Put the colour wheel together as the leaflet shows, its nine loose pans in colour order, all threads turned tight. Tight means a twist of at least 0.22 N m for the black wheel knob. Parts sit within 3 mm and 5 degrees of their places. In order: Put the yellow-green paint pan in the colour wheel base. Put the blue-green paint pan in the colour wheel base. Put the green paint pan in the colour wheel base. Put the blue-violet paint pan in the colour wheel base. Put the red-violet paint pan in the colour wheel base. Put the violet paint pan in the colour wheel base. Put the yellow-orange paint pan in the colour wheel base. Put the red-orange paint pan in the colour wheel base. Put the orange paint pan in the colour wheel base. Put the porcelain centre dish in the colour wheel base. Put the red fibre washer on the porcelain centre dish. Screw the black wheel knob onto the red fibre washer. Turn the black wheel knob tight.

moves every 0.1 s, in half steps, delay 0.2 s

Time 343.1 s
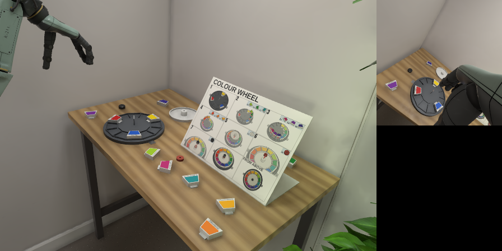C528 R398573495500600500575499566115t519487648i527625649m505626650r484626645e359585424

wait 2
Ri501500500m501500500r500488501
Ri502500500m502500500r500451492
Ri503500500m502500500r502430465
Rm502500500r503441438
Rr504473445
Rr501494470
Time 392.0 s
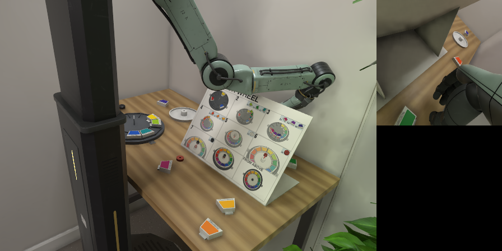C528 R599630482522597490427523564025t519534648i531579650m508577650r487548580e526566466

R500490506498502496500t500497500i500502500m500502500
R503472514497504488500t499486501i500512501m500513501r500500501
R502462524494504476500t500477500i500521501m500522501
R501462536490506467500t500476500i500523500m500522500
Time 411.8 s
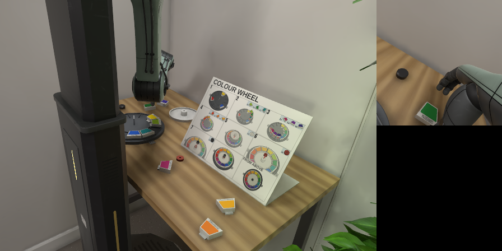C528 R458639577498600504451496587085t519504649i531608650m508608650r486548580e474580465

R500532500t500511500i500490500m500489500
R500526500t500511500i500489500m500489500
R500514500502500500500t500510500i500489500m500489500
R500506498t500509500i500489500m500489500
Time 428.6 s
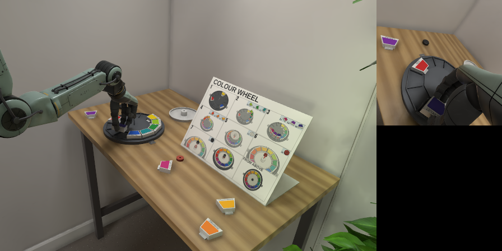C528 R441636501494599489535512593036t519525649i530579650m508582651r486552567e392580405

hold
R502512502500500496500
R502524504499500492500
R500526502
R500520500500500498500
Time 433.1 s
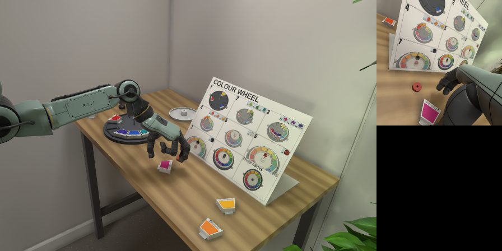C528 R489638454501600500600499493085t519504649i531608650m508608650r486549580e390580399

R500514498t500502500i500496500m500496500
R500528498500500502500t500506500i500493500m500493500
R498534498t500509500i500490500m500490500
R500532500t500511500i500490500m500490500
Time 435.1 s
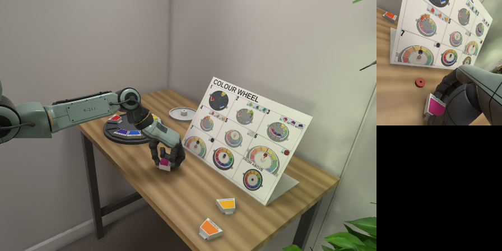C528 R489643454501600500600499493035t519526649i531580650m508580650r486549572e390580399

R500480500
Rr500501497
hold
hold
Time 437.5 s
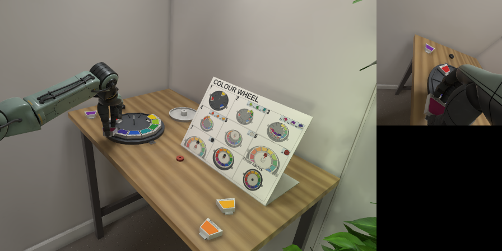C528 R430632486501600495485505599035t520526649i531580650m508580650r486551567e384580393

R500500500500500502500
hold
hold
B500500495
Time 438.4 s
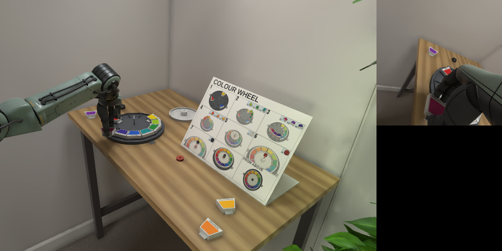C528 R433632484500600495486505599035t520526649i531580650m508580650r486551567e385580393

B500500445
R502500498 B500500440
B500500437
B500500437
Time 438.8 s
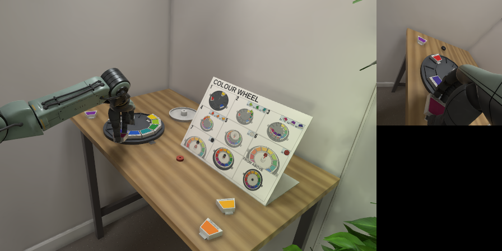C528 R449632472499600495503505600035t520526649i531580650m508580650r486551567e387580390

B500500438
B500500440
B500500443
B500500448
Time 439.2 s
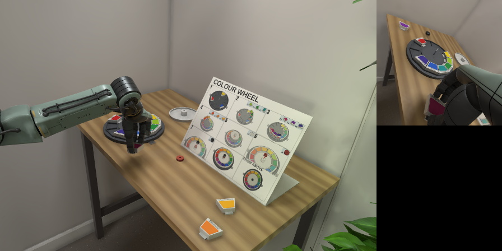C528 R463632457498600496519505598035t520526649i531580650m508580650r486551567e387580388

B500500455
B500500463
R498498502 B500500472
B500500482
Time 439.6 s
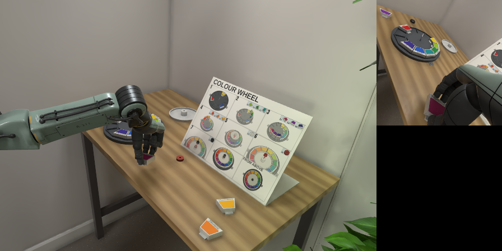C528 R473632442497600496535505594035t520526649i531580650m508580650r486551567e388580386

R498500502 B500500492
B505500499
B516500501
B529500501
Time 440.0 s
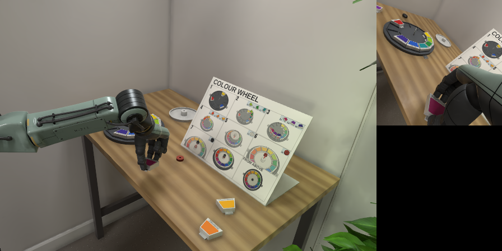C528 R476632436497600496540505591035t520526649i531580650m508580650r486551567e388580385

B539500500
B547500500
B552500500
B553500500
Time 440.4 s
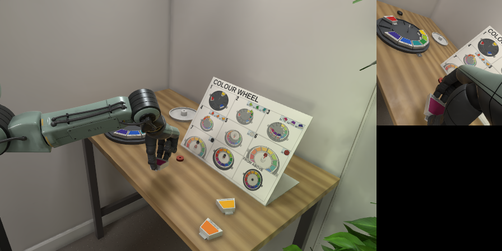C528 R490632437498600496540505591035t520526649i531580650m508580650r486551567e404580385

B550500500
B544500500
B534500500
R498498500 B522500499
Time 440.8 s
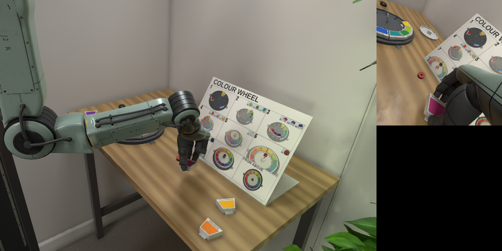C528 R513632438497600496540505591035t520526649i531580650m508580650r486551567e426580387

B510500500
hold
R494498500500500498500
hold
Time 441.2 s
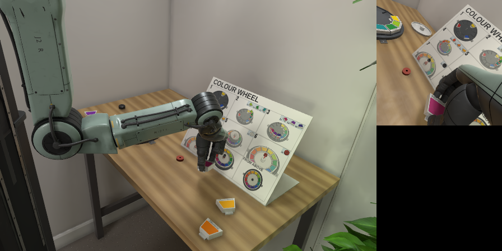C528 R521632438497600496540505591035t520526649i531580650m508580650r486551567e432580387

R502500500
hold
hold
hold
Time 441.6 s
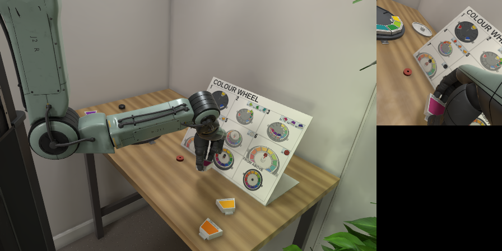C528 R521632439498600496540505591035t520526649i531580650m508580650r486551567e432580387

R473498520502484500500
R449500542504466500500
R436500555504454498500
R428500559504448500500
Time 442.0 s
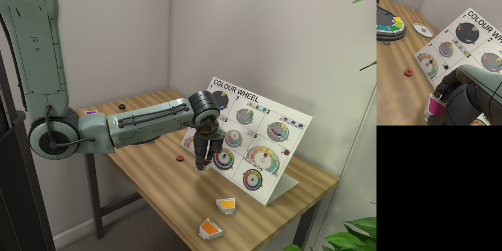C528 R518632440498600496536504593035t520526649i531580650m508580650r486551567e432580387

R417500568506444502500
R409500575508440501500
R405500577508436501500
R403498579506436504500
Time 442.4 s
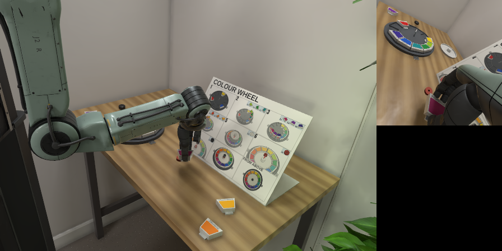C528 R500632455500600499493501600035t520526649i531580650m508580650r486551567e432580386

R403500579506438506500
R403500579508438505500
R403502577506440506500
R403500579507440508500
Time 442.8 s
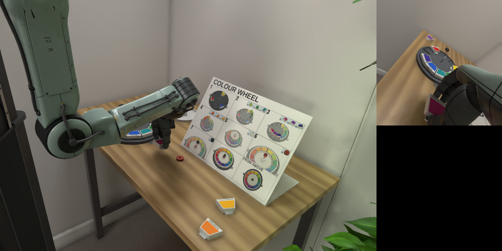C528 R479632473498600502448497585035t520526649i531580650m508580650r486551567e438580391

R403500581507440508500
R403500581505442508500
R405498581505442510500
R408496583505442510500
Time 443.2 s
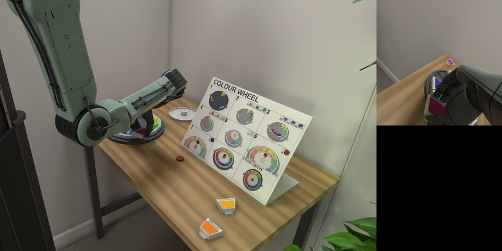C528 R457633490494600504416493554035t520526649i531580650m508580650r486551567e445578405

R417498574503448508500
R427498567503454508500t502516497i499492498m499492497
R436500559503460508500
R445504550502466506500
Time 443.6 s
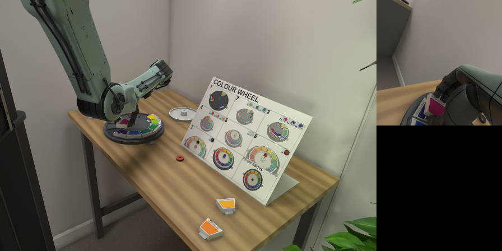C528 R438633507487599501402487515035t520526649i531580650m508580650r486551567e449571428

R453506543500470506500
R464512533500478504500
R476518524500484502500
R489514511502492502500
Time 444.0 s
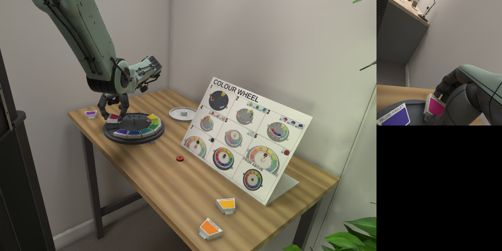C528 R426634517483599498402483490035t520526649i531580650m508580649r486551567e448561447

hold
hold
R500498500
hold
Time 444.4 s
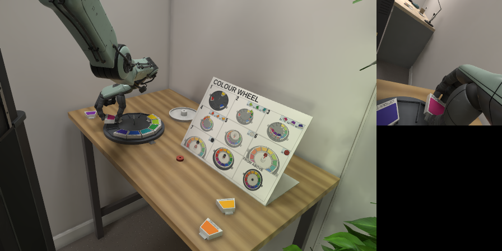C528 R424637519482598497403482485035t520526649i531580650m508580649r486551567e448558451

R498510502498498500500
R498520502
R500522500500498498500
R502520500
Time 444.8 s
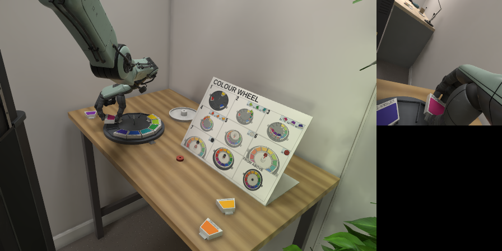C528 R424638519482598497403482484035t520526649i531580650m508580649r486551567e448557452

R502514500
R504508500
R508502501
R508502501500500496500
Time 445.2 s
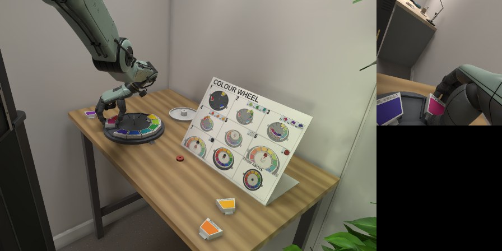C528 R424642519483598496403483483035t520526649i531580650m508580649r486551567e449554456

R506502502501500492500
R504504500503500488500
R500506500503500486500t500513497
R498506498503500484500
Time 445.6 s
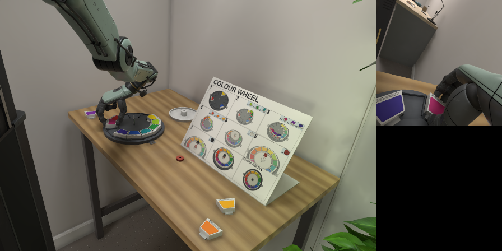C528 R425642520486599497402485483034t521528649i531582650m508581650r486551567e448554455

R498508498503500486500
R496506498501500488500
R496506498501500492500
hold
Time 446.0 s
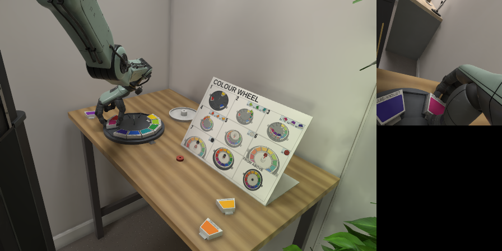C528 R425643520497600499401497483035t520527648i531581650m508581650r486551567e444559450

hold
hold
R500502500t500508499i500495499m500496499
Rt500501500i500499500m500499500
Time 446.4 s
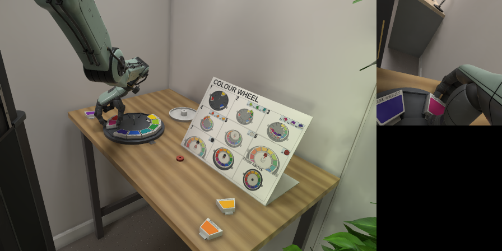C528 R425643520500600500401500483035t520527648i531581650m508581650r486551567e444560449

Rt500499500i500501500m500501500
hold
R502500500t500499500i500501500m500501500
R502498500t500499500i500501500m500501500
R500488500t500495500i500505500m500505500
R498474500498502500500t500491500i500510500m500510500r500498505
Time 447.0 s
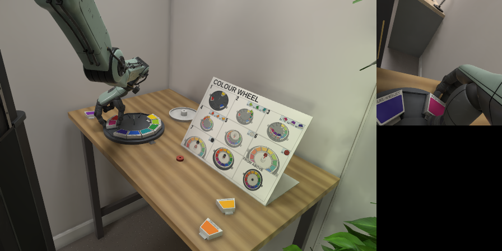C528 R425643520500600500401500483039t520524649i531583650m508583650r486551567e444560449

R490462507498512500500t500490500i500512500m500512500r500499506
R481458515500524500500t500490500i499512500m500512500r500500508
R468470528500540500500t500490500i499511500m500511500r500499507
R457484539500554500500t500489500i500511500m500511500
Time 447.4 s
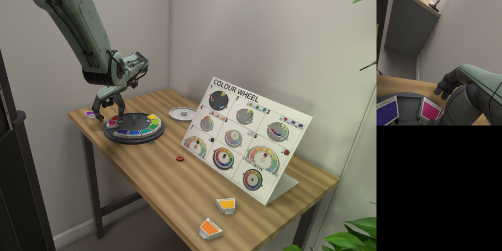C528 R423636521500600499400500493062t520514649i531595650m508595650r486550573e443562446

R453494543500560500500t500491500i500509500m500509500r500498503
R451496546502562500500t500495500r500499502
R451498546504564500500t500499500
R453496543504562502500t500501500
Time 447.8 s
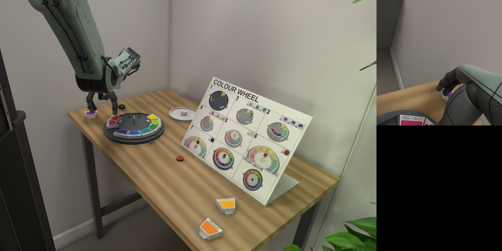C528 R413634531500600498407501536085t520503649i531607650m508607650r486548579e439566440

R455498541502560502500
R457500541502558500500
R459502537504554500500
R462502535504548500500
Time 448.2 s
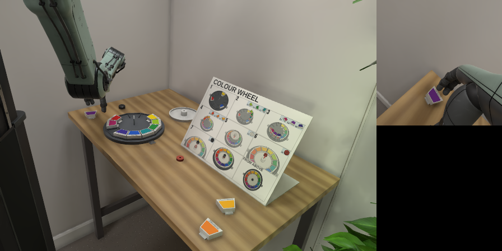C528 R403633540499600499432501574085t520504649i531608650m508608650r486548580e433568437

R468506530502544498500
R472512526502538498500
R479524516502526500500
R489528509502514500500
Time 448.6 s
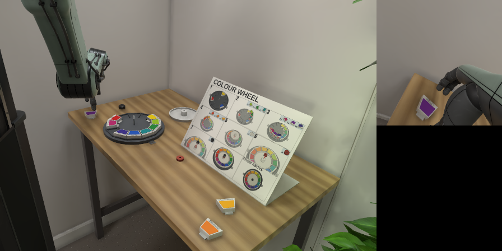C528 R396634547500600499460500592085t520504649i531608650m508608650r486548580e427567437

R496518504
R500506502
R500502500502500500500
R500500498
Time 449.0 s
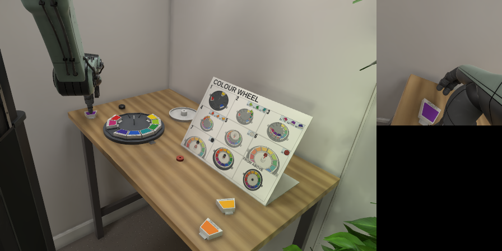C528 R394638549500600500466500594085t520504649i531608650m508608650r486548580e426566438

hold
R500502500t500502500m500498500
R500514500t500506500i500497500m500495500
R500526500t500509500i500493500m500492500
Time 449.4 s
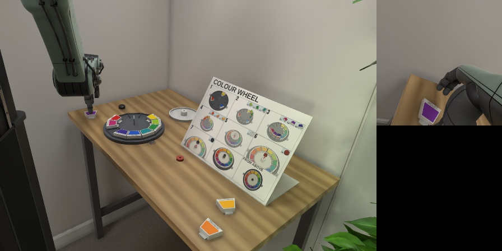C528 R394638548500600501466499594085t520504649i531608650m508608650r486548580e426567438

R500532500t500511500i500490500m500490500
R500532500t500511500i500490500m500489500
R502524498t500511500i500490500m500489500
R502514498t500509500i500490500m500489500
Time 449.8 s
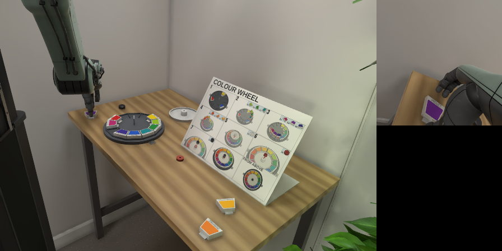C528 R394644548500600501466499594065t520514649i531599650m508598650r486548580e426566439

R500506500t500509500i500489500m500489500
Rt500509500i500489500m500489500
R500500500t499509500i500493500m500495500
Rt499497500i500493500m500500499
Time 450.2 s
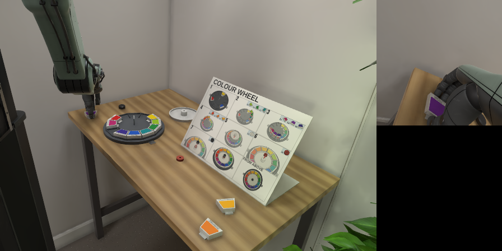C528 R394647548500600501466499594038t520526649i531584650m508583650r486548580e425565440

R500500498500502500500t500503499i500497499m500497498
Rt501509498i499495498m500493498r500501497
R500494500t502517496i499495498m500492498r500500496
R500488502t502517496i499494498
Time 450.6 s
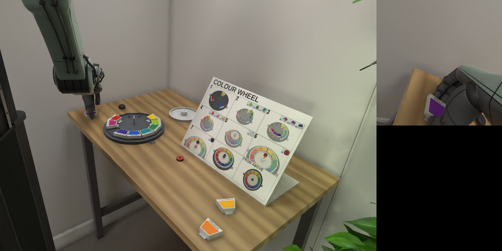C528 R394647548500600501467499594036t519526649i531581650m508581649r486548579e425566440

R500478500i499493499m500492498r500500497
R500470498i499492498r500500497
R500466500t501515497r500500497
R500468500m500491497r500501497
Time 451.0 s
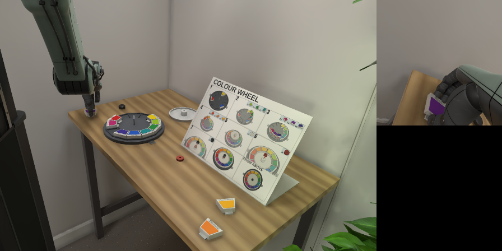C528 R394644548500600501467499594035t520528648i530582650m508581650r486549575e426566439

R500480500r500501497
hold
Rr500501497
hold
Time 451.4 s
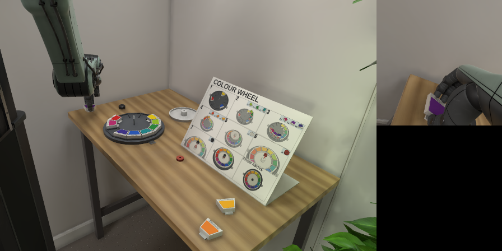C528 R394638548500600501467499594035t520527648i530581650m508581650r486549571e426567438

B501500500
Rr500502498 B509500500
B522500500
B533500500
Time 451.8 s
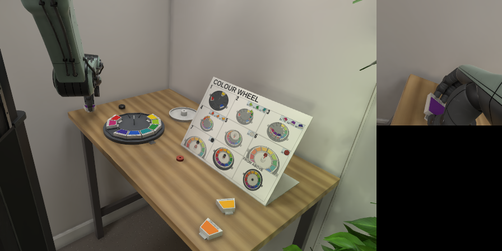C528 R395638548500600501467499594035t520527648i530581650m508581650r486550568e426567438

B537500499
B532500499
B520500499
hold
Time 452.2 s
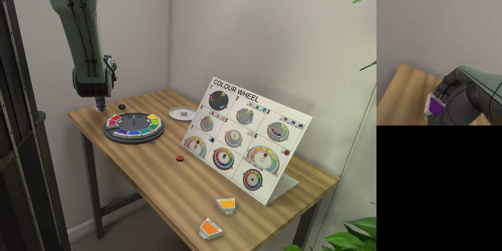C528 R412638549499600501467499594035t520527648i530581650m508581650r486552567e442567439

hold
hold
hold
R508500499500500500500
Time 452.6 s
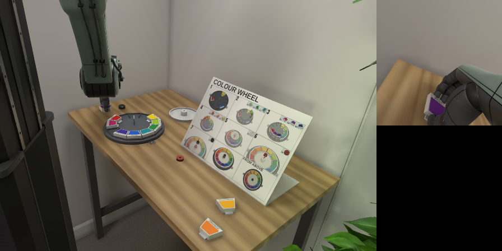C528 R411638549500600501467499594035t520527648i530581650m508581650r486552567e444567439

hold
hold
hold
R498498500
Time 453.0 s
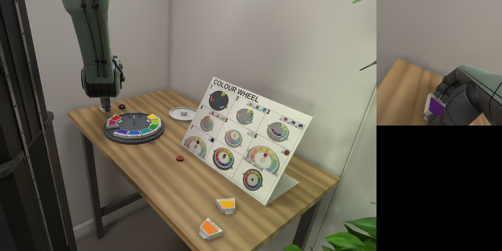C528 R413638549500600501467499594035t520527648i530581650m508581650r486552567e443567439

hold
R506494496500494500500
R507486485500482500500
R508478477502470502500
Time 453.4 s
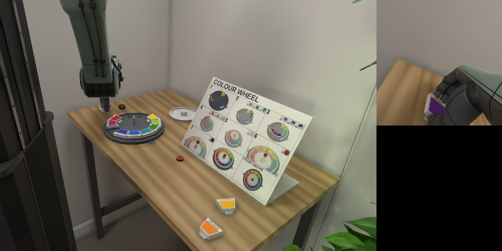C528 R413638549500600501465499594035t520527648i530581650m508581650r486552567e444567438

R510478471502462502500
R514482467502458502500
R517486463502452502500
R519494459502446502500
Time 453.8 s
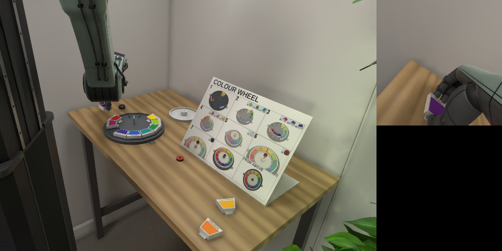C528 R414634544499600503445498584035t520527648i530581650m508581650r486552567e446569436

R519496457502442504500i500493499
R521498454500438506500
R521500454500438506500
R523500454500436506500
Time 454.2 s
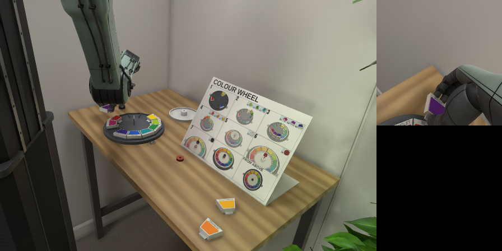C528 R419632534496600504413494549035t520527648i531581650m508581650r486552567e452569435

R523502454500436506500
R521498454500436506500
R521498452498436506500
R521498454496436506500
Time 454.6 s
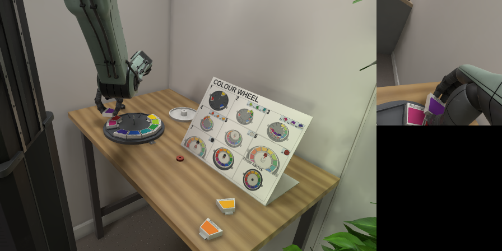C528 R423633524490599503401490503035t520527648i531581650m508581650r486552567e456566441

R523498454496438506500
R521500456496442506500
R519504459496446506500
R516512465494454504500
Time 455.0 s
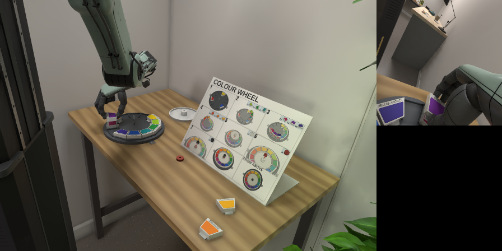C528 R428633514485599497410485458035t520527648i531581650m508581650r486552567e457561449

R510520475496468502500
R505520486496480502500m499491496
R504510494498492500500
R502500498
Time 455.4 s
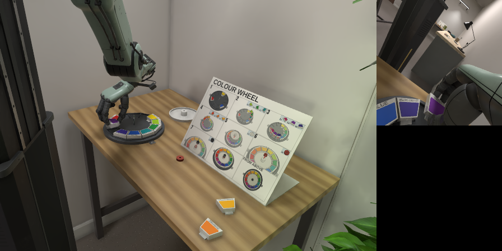C528 R430636508483598491425481437035t520527648i531581650m508581650r486552567e456555456

hold
hold
R496512502498500498500
R494524502496500496500
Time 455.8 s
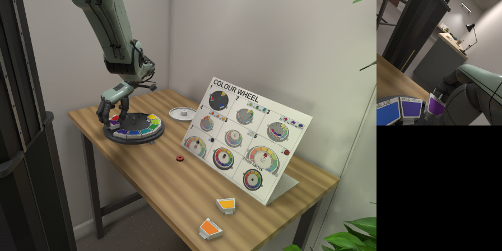C528 R430636507483598491425481437035t520527648i531581650m508581649r486552567e456555456

R496524502
R500520500
R502512500
R504506502
